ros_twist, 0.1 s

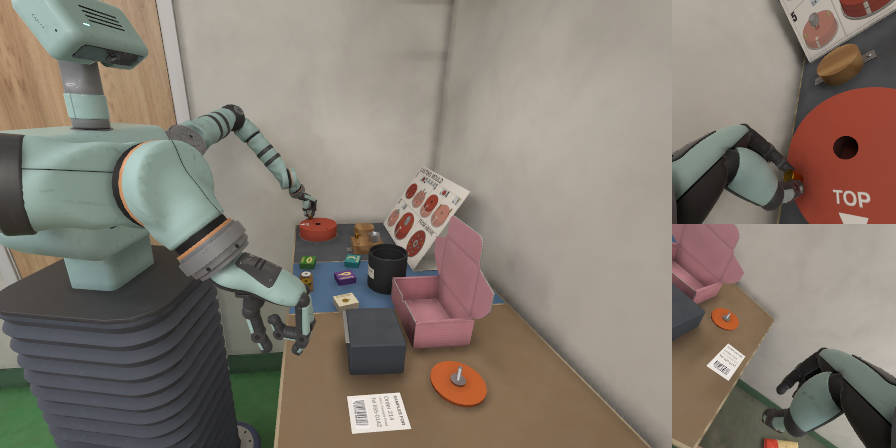R 476 -326 264, 0 0 -100, 100 1 0, 11, tips 12 23 104, 13 56 105, 5 37 62. L 317 635 63, 0 1 -100, -60 -80 0, 3, tips 13 -27 104, 13 -48 105, 5 -38 53. Base. Camera 565 -588 509, -10 93 -36, 99 11 0

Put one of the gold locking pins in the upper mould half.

right_twist: {linear: {x: 0.000, y: 0.000, z: 0.000}, angular: {x: 0.00, y: 0.00, z: 0.00}}
right_gripper: {position: 0.011}
right_thumb: {thumb_x: 0.000, thumb_y: 0.000, thumb_z: 0.000}
right_index: {index_x: 0.000, index_y: 0.000, index_z: 0.000}
right_middle: {middle_x: 0.000, middle_y: 0.000, middle_z: 0.000}
left_twist: {linear: {x: 0.001, y: 0.007, z: 0.006}, angular: {x: 0.00, y: 0.00, z: 0.00}}
left_gripper: {position: 0.000}
left_thumb: {thumb_x: -0.010, thumb_y: 0.070, thumb_z: 0.020}
left_index: {index_x: -0.020, index_y: -0.070, index_z: 0.020}
left_middle: {middle_x: 0.000, middle_y: 0.000, middle_z: 0.000}
cmd_vel: {linear: {x: 0.000, y: 0.000}, angular: {z: 0.00}}
